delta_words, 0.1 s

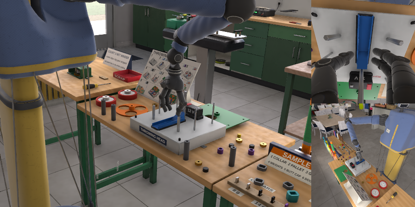R 102 657 1613, 0 100 0, -65 0 76, 50, tips 0 -37 176, 15 36 178, -15 35 178. Base. Camera 1548, 1 36 93, 100 -3 0

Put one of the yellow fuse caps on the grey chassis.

R right 1 up 20 tipaway 0 open 1i500501500m500501500 B500500500
